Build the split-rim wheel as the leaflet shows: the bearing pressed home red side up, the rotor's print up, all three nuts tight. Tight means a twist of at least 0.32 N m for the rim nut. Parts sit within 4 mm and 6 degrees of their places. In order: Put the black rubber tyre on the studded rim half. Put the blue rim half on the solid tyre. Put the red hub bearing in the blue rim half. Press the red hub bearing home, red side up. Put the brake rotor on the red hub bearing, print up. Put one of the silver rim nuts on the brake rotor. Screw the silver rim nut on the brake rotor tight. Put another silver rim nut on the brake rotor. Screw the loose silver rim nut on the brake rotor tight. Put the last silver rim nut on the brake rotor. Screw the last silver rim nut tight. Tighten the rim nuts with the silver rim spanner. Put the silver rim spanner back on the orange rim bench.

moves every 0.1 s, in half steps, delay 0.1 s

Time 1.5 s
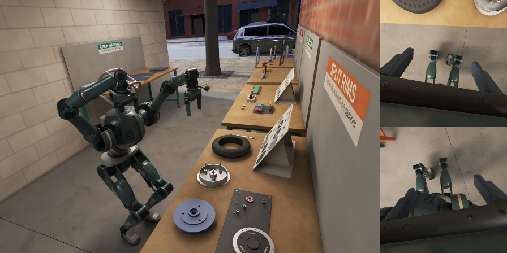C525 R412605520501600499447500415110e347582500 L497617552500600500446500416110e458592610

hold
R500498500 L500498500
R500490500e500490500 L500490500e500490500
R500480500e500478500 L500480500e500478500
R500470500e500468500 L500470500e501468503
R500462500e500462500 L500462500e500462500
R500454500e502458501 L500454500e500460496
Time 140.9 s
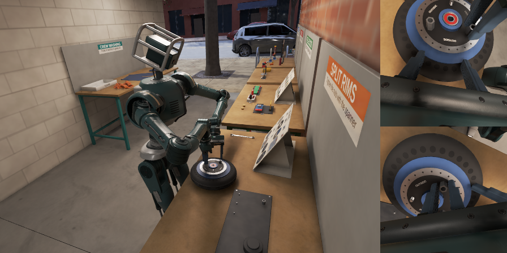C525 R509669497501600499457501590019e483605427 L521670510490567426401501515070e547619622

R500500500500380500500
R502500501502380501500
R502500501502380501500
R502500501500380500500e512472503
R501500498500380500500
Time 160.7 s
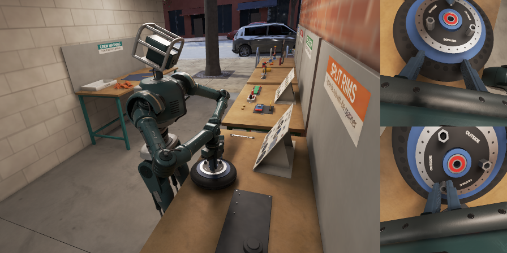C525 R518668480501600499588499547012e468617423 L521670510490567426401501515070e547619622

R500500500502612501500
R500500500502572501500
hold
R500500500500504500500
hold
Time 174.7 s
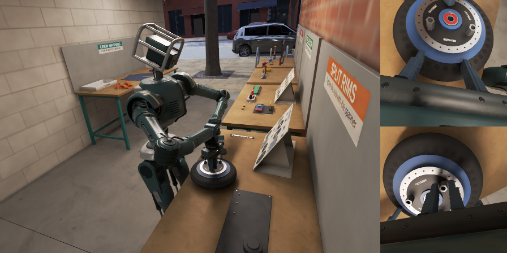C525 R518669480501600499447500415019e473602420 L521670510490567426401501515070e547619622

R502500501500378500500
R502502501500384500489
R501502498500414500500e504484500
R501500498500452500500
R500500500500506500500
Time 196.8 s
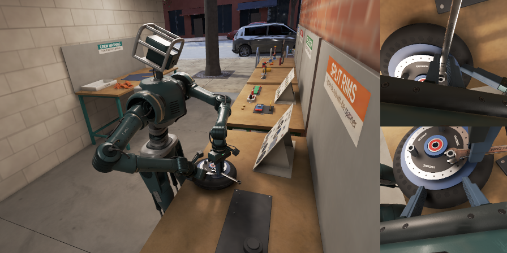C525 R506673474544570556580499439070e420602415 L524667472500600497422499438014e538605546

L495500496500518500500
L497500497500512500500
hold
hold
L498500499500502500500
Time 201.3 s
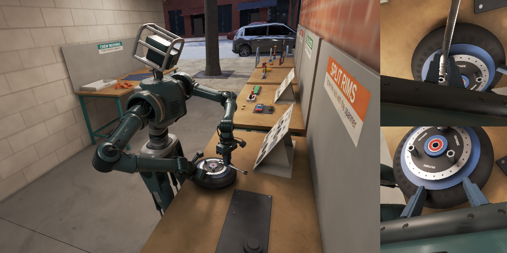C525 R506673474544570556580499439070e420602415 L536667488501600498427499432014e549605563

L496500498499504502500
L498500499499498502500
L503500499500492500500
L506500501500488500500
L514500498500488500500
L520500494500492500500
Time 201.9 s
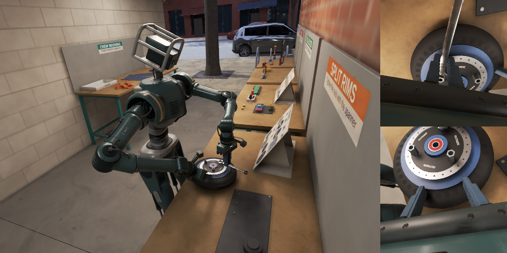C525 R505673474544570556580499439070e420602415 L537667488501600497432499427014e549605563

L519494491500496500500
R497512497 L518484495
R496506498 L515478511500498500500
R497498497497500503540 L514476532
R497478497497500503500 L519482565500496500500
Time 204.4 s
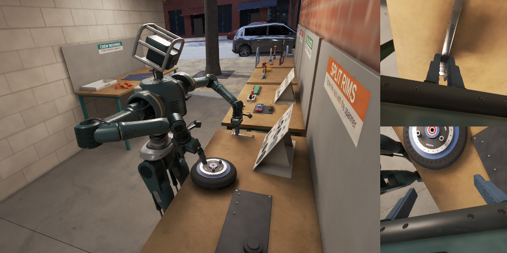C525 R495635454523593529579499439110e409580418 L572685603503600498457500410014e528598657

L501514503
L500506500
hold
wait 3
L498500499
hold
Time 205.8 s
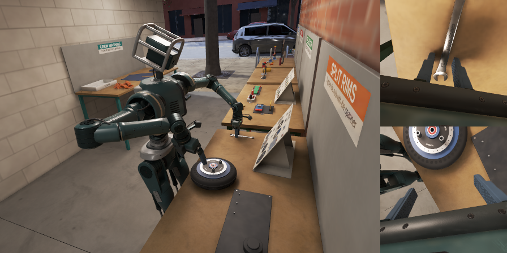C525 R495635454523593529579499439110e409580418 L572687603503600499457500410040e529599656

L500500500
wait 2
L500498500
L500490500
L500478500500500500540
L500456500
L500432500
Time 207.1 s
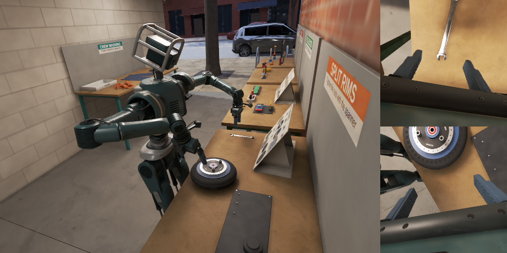C525 R494635454523593529579499439110e409580418 L572661604503600499457501410080e523592661

L500492500
hold
hold
hold
hold
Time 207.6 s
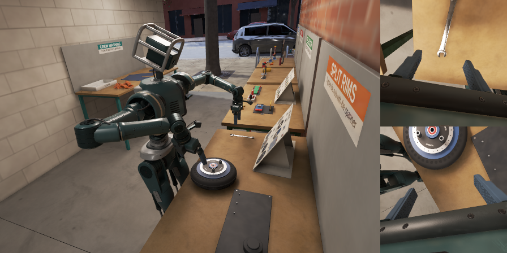C525 R495635454523593529579499439110e409580418 L572659604503600499457501410080e523592661

hold
hold
hold
hold
hold
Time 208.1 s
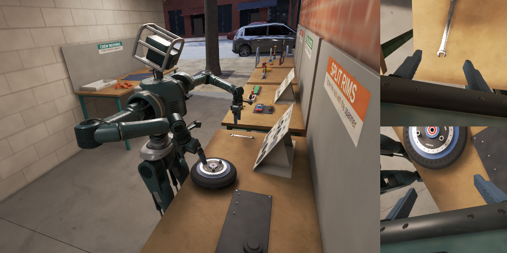C525 R495635454523593529579499439110e409580418 L572659604503600499457501410080e523592661

done
